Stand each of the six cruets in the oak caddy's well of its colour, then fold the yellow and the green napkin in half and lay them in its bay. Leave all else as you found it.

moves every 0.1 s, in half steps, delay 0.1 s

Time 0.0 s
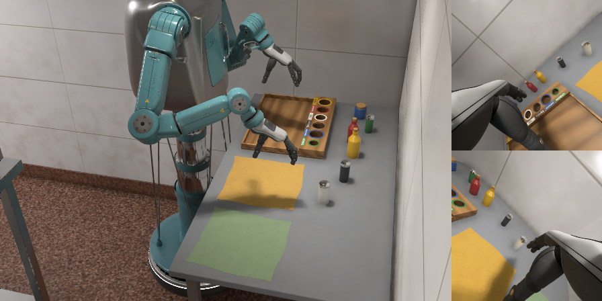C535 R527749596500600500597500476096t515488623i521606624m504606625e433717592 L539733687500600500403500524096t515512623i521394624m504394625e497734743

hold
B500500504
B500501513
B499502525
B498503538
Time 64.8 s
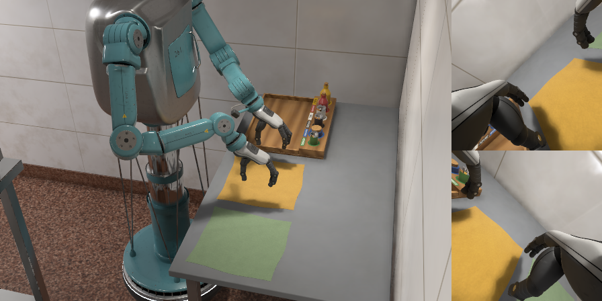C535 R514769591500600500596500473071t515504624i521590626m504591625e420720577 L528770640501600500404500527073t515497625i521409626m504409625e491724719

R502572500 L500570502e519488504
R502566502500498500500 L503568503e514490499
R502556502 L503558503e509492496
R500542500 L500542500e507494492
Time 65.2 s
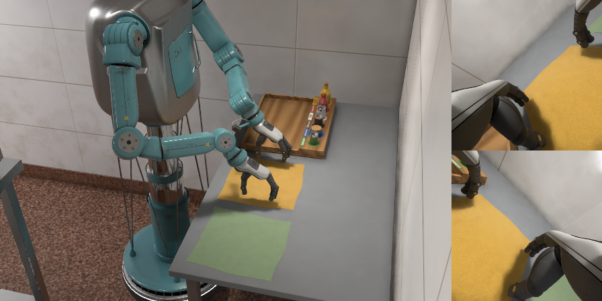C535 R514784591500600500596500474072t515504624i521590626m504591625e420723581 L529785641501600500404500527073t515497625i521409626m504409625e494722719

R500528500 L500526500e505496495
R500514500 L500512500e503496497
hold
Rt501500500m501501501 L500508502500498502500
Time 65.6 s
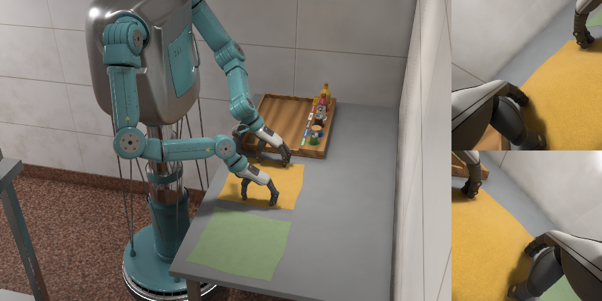C535 R514786591501600499596499474072t514503624i521590626m504590625e421724582 L529786640501600500404501527073t515497624i521409626m504409625e495721718

hold
hold
Rt500507500i500495499m500494500 Lt500495500i500505500m500506501
R498508500t500513500i500490500m500489500 Lt500489500i500510500m500511501
Ri500488500m500488500 L498510502t500488500i500511500m500512500
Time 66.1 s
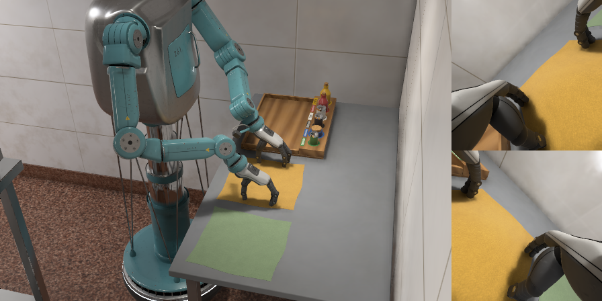C535 R515786591501600499596499474070t515503624i521587625m504590625e421724582 L529786640501600500404501526071t515497624i521411626m504410625e495721718

R498510500t500501500i500487500m500501500 Lt500488500i500511500m500499500
Ri500488500 Lt500501500i500512500m500498500
Rt501498500i500488500m500505500 Li500512500
Rt501502500i500497500m500499500 L500510502t501500500i500507500m501500500
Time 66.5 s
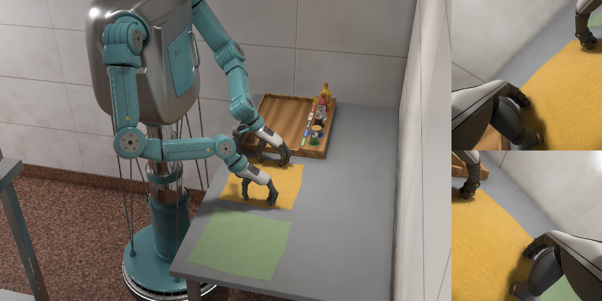C535 R515786591501600499596499474061t514506624i521575626m504589625e421724582 L529786640501600499404501526060t514492624i521423626m504412625e495721718

Rt501513500i499495499m500494500 Lt501489500i500506499m500504500
R492512502t502524498i499489497m500490499 Lt502478498i500511497m500508499
Rt502531496i499483496m500489499 Lt502470496i499517496m500510499
Rt503530496i500484496m500490499 Lt503471495i499515496m500510499
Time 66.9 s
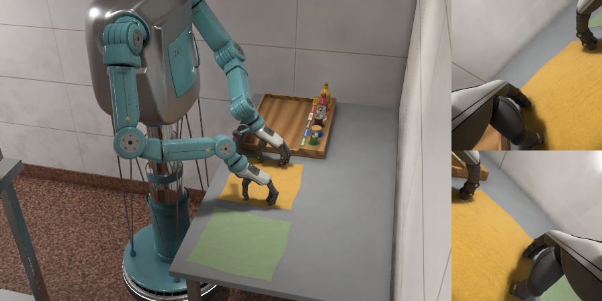C535 R514786591500600500596499474050t514511624i521569624m504582625e420724582 L528786640500600499404501526049t514487624i521431624m504416625e495721718

Rt503528495i500489497m500491499 Lt503474494i500512497m500510499
Rt502520495i500490498m500490499 Lt501484496i500510498m500512499
R498510498t501515495i500491498m500491499 Lt500491497i500508498m500510499
Ri500491498m500491499 Lt500494499i500507499m500511499
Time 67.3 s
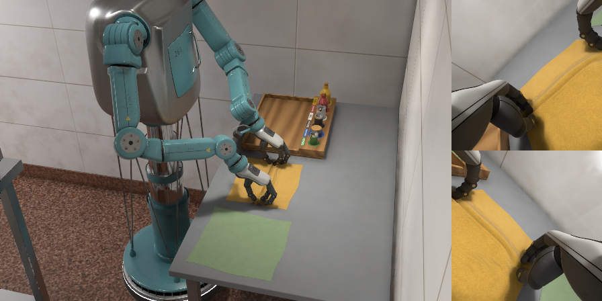C535 R515786591501600500597499474013t516536621i521556622m504572623e421724583 L529786640501600500404501526009t517459619i521445621m504426624e495721718

Rt501512496i499490497m501492499 Lt500493498i500509498m500509499
Ri499489497 Lt500492498i500510498m500508499
Rt501513497i499488497m500495500 Lt500491497i499511497m500507499
Rt502512497 Lt500494498i499509497
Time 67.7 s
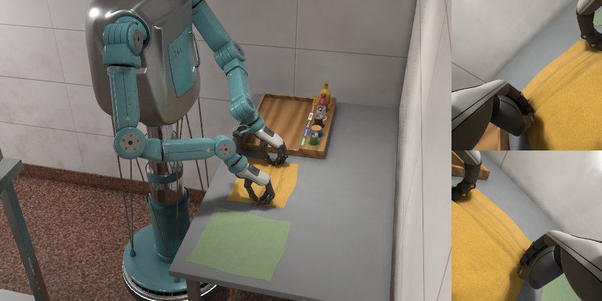C535 R515786591501600500597499474006t516538621i521555623m505562622e421724583 L529786640501600499404501526002t517458620i521447623m504435623e495721718

R497508497t502514496i499487496m500496500 Lt500491497i499511496m500505499
R497506497t502516494i499486494m500496499 L497506503t501488496i499513495m500506499
R497504497t502516494i499485494m500496499 L497504503i499513495e507498503
Rt502516494i500485494m500496500 Lt502489495i499512495m500506499e507496503
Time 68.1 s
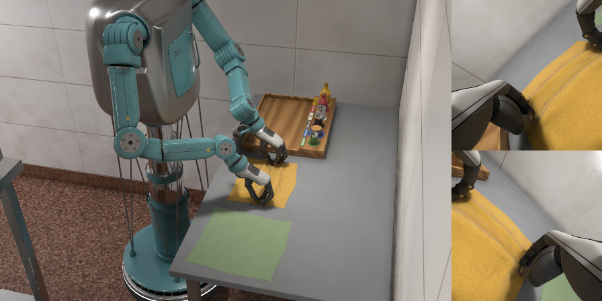C535 R515786592501600500597499474000t515540621i520553624m504559622e421724583 L529786640501600500404501526000t515455620i521450623m504438623e496721718

Lt503488495m500506499
Rt502512495i500486494m500497500 Li497513495m500505499
R498500500t503513495 L498500500
R498496502t501492505i499502502m500502503 L498494500t504488495i496512495m500505499
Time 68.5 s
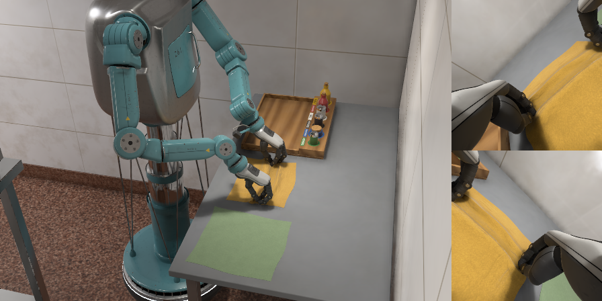C535 R514786591500600500596499474000t514545620i522550624m504555622e420724582 L529786640500600500404501526000t513454619i521451624m504442623e496720718

R500494500t501494504i500499501m500501503 L500494502i500514494
Rt501497504m500499503 Lt507487495m500505499
Rt501502501i500496499m500496500 Li502515493
R500500500t501504500i500496499m500495500 Lt507485494m501505498
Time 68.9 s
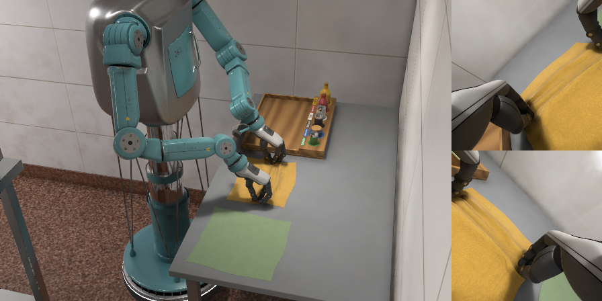C535 R514786591500600500596500474000t515540625i522550625m504554626e420724582 L529785641500600500403500526000t510455620i519452624m504443624e496720719

Rt501506500m500495500 L500500500
Rt500506500m500495500 Li498513494m501506498
Rm500495500
Rt501508497i498495498m500497499 Lt506486494
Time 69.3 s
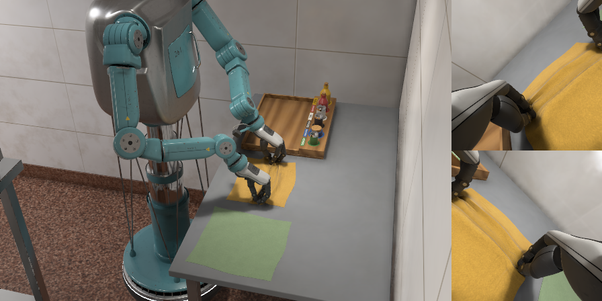C535 R514786591500600500596500474000t514541626i522550626m504550626e420724582 L529785641500600500403500526000t511453620i521455623m505442624e496720719

Rt502520493i497487495m500493497
Rt504529488i497481491m501490495 Lt506485494m500507497
Rt504530487i498479490m501490494 Li498511494
hold
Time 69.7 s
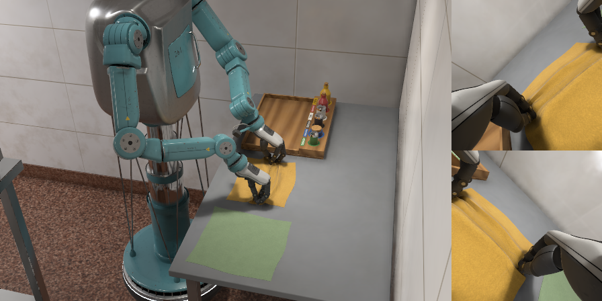C535 R514786591500600500596500474000t513544625i520550625m504548626e420724582 L529785641500600500403500526000t511453621i521456623m505442624e496720719

Rm501490494 Lt506485493i498512494
hold
hold
Rm502491495
hold
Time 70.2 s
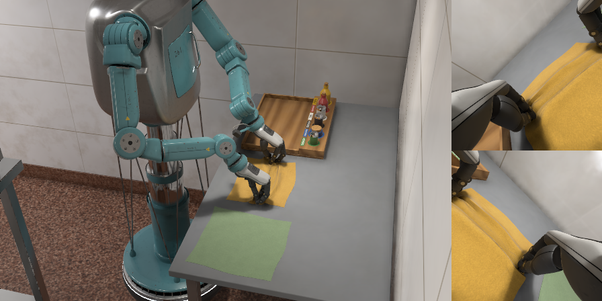C535 R514786591500600500596500474000t513545625i521549625m503547625e420724582 L529785641500600500404500526000t511453621i520456623m504442624e496720719

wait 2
R500488500 L500488500
R500472500t502500500i500499500m501501500 L502474500
R502456502t502497499i501502500m501504500 L502456498
R502448502t501497499i501502500m500503500 L502448498
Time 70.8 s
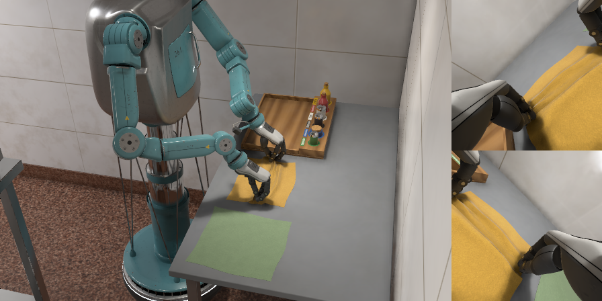C535 R515779591500600500596500474000t514543625i522551626m504550625e420723581 L529779640500600500404500526000t511453621i520456623m504442624e498720719

R502452502m500502500 L503452497
R502462500t500503498i500497499m500499499 L504462499
R502478500t501505498 L502480500
Rt501505499 L500494500
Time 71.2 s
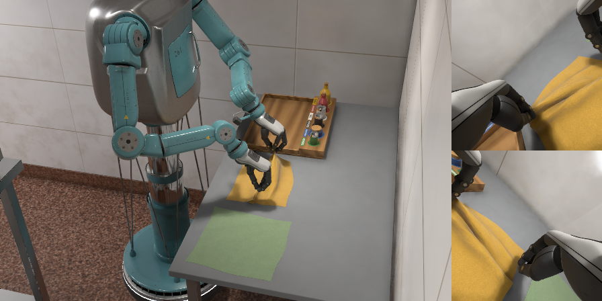C535 R515772591500600500596500474000t514543623i522551626m504550625e421721578 L529772640500600500404500526000t511453621i520456623m504442624e500718720

Rm500499500
hold
hold
R489504504t501502499i500499499 L500504500
R475510509t501496500i500504500m500504500 L500510500
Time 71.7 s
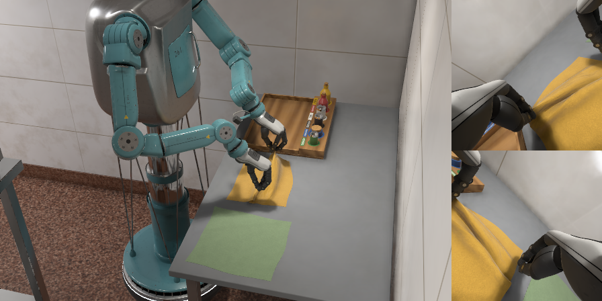C535 R513773592500600500596500474000t514543624i523551625m503550625e420721578 L529773640500600500403500526000t511453621i520456623m504442624e500718720

R460514515t500490500i500510501m500508500 L498518500
R448520517t500489500i500512501m500508500 L497522503
R439526519i499508500m501508500 L497524503
R439532521t501496500i499502499 L498524502
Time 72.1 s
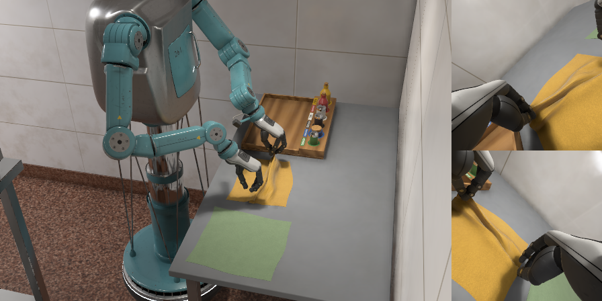C535 R502777595500600500596500474013t514532624i522562626m504560625e411721579 L529777640500600500403500526000t511453621i520456623m504442624e498719720

R452540516i499500499 L500522502e500500498
R472546510t501500501 L500520502
R489540504 L500514502
R498530500 L498510500
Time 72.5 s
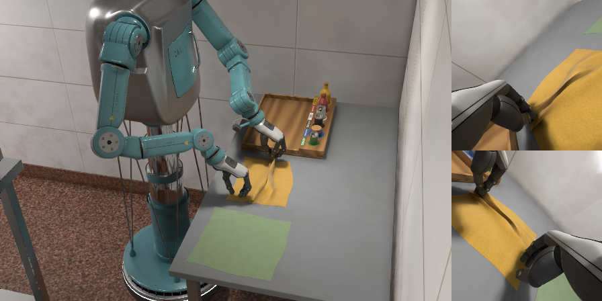C535 R497786597500600500596500474015t515532625i521562625m504561625e405722581 L529781641500600500403500526000t511453621i520456623m504442624e498720720

R500516500
L500502500
hold
hold
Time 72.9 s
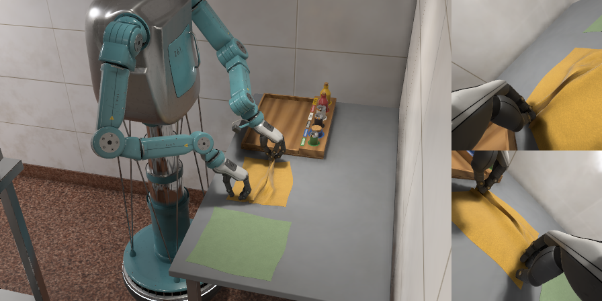C535 R497786597500600500596500474015t514532625i521562625m504561625e405723582 L528781641500600500404500526000t511453621i520456623m504442624e497720720

hold
R488508503 L496500501
R478506505t501500499 L490500502
R471506508 L484500503
R469506509t501496500 L483500506
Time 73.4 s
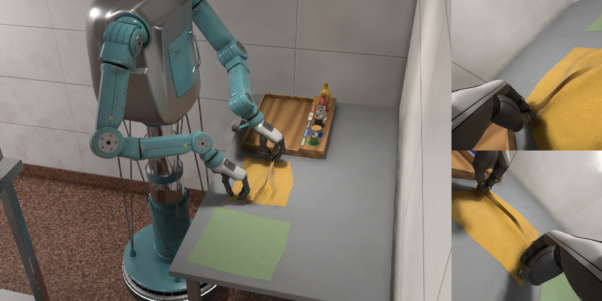C535 R495786598501600500597499474013t515534624i521562625m504563625e402722582 L527781641500600500404500526000t511453621i520456623m504442624e497721720

R467506509 L485500505
R467506509t500501500i500499500e479490496 L486500503
R467506509t500506499i499496499m500497499 L484500503
R471506508t500511497i499493498m500495498 L484500503
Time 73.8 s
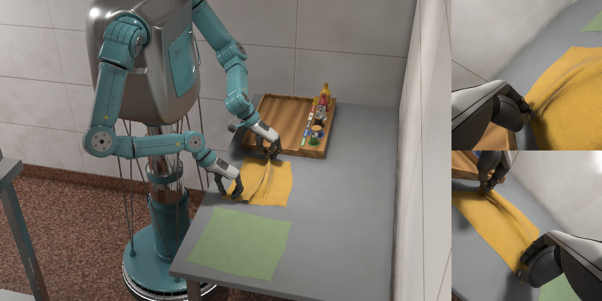C535 R489786599501600499596499474015t516532624i521562625m504564626e398720582 L524782642500600500403500526000t511453621i520456623m504442624e496722722

R479506507
Ri500497499 L496500501
Rt499491503i501506502m500500501
L500500500
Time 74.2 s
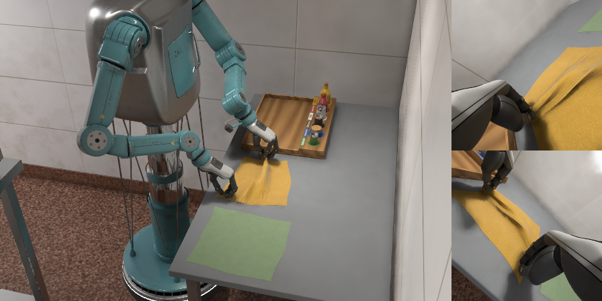C535 R486786600501600499596499474001t516542621i521556623m504561624e396720582 L522782643500600500404500526000t511453621i520456623m504442624e496722722

hold
R498496500t500487501i500511501m500508501
R498480500t500480501i500518501m500515501
R507462496t500476500i500520500m500518500
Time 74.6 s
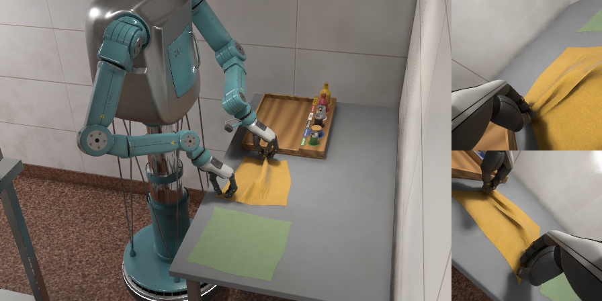C535 R486785601500600500596500474020t515530624i521565625m504565625e396719581 L522782643500600500404500526000t511453621i520456623m504442624e496722722

R523450491t500481500i500517500m500517500
R540458487t500484500i500515500m500516500
R557476482t500490500i500511500m500512500
R567494479i500506500
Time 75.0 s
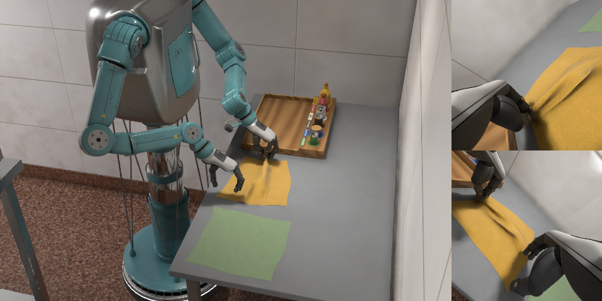C535 R494777598500600500596500474068t515505624i521588626m504588626e402719578 L522781643500600500403500526000t511453621i520456623m504442624e496722722

R569500479
R563500480
R552500483
R534500489
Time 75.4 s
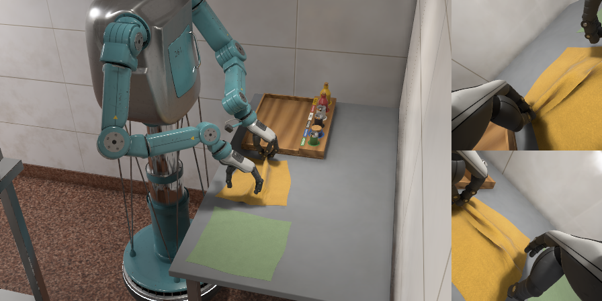C535 R507777594500600500596500474072t515503624i521590626m504591626e413722579 L522782643500600500403500526000t511453621i520456623m504442624e496722722

hold
R504500499
hold
hold
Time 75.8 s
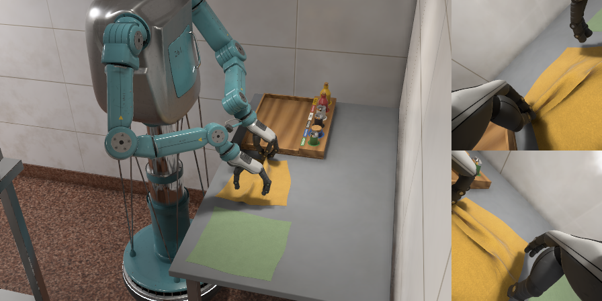C535 R509777593500600500596500474073t515503624i521590626m504591626e415722579 L522781643500600500404500526000t511453621i520456623m504442624e496722722

R502512500
R502524500
R504536499
R504542499
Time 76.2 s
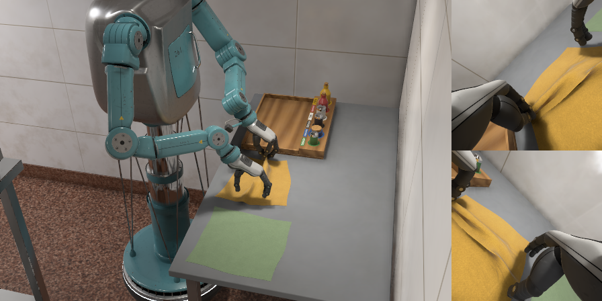C535 R509781593500600500596500474073t515503624i521590626m504591626e415723581 L522781643500600500404500526000t511453621i520456623m504442624e496722722

R502538500
R500528500
R500514500
hold
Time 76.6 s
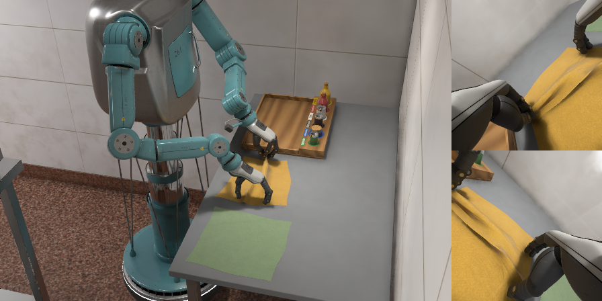C535 R510786593501600499596499474072t515503624i521590626m504590625e416725583 L522781643500600500404500526000t511453621i520456623m504442624e496722722

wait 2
Rt500504500i500498499m500497500
Rt500510500i500492500m500492500
R498510500t500514500i500488500m500488500
Ri500487500m500492500
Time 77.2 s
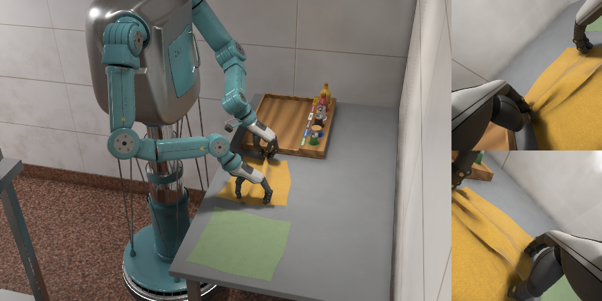C535 R510786593501600499596499474066t514505624i521584625m504588625e416725583 L522781643500600500403500526000t511453621i520456623m504442624e496722722

Rt501501500i500488500m500502500
Ri500488500
Ri500488500
Rt501511500i499495499m500495500
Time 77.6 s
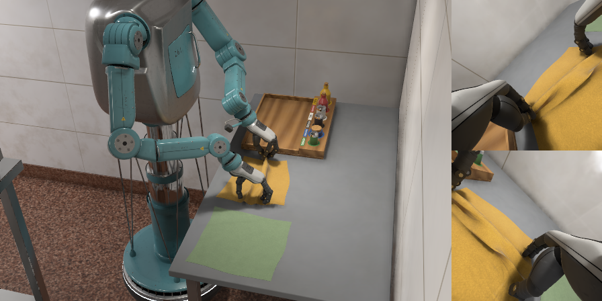C535 R511786593501600499596498474061t515505624i522575626m504589625e416725583 L522782643500600500403500526000t511453621i520456623m504442624e496722722

Rt501522498i499490497m500489499
Rt502531496i499484495m501486498
R496512499t502530495i500485496m501489498
Rt503528495i500489498m500491499
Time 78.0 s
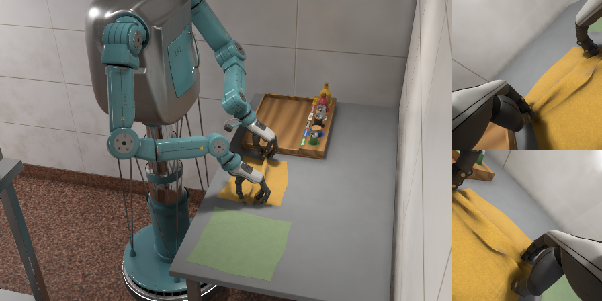C535 R509786594500600500596500474033t515519623i521560622m504576623e416725583 L522781643500600500404500526000t511453621i520456623m504442624e496722722

Rt503524495i500492499m500492500
Rt502518496i500493499m500492500
Rt501510497i500493498m500493500
Rt500510497i500492498m500493499
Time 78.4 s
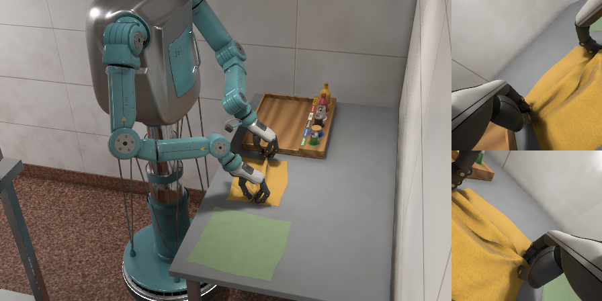C535 R510786593501600500597499474007t517538620i521554622m504567623e416725583 L522781643500600500403500526000t511453621i520456623m504442624e496722722

Rt500511497i499491498m500493499
Ri499490497m500494499
Ri499490498m500495500
R495508497t500514495i499489496m500495499
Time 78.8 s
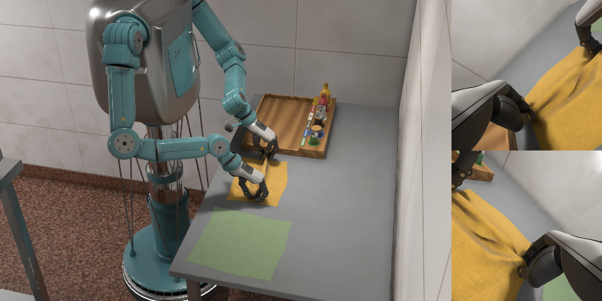C535 R510786593501600500597499474005t517537621i521553623m504562623e416725583 L522781643500600500403500526000t511453621i520456623m504442624e496722722

R495506497t501515495i499488496m500495500
R495506497t501517494i500487495m500494499
Rt501517494i500486495
Rt501518493i499485494m500495499
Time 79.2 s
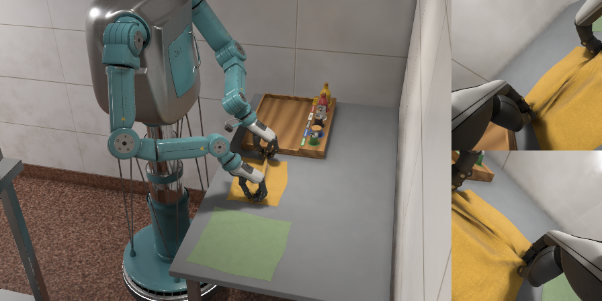C535 R510786593501600500596499474002t517538622i522553624m504557623e416725583 L522781643500600500404500526000t511453621i520456623m504442624e496722722

Rt501519493i498485494
R497502497t502520492i499484493m500496499 L500496500
R497494495m500496499 L500486498
R498480498t502521492i499483493 L502478498
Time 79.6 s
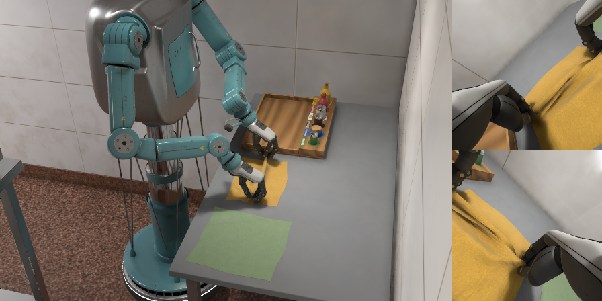C535 R510785593500600500596500474000t516538622i524551624m504556623e416724583 L522780642500600500404500526000t511453621i520456623m504442624e496722722

R498466500m500496499 L502472500
R500454500i496484493m500496499 L500468502
R500444500t505521492i501482493m501496499 L500460502
R500444498i502481492m501495498 L500460500e516488501
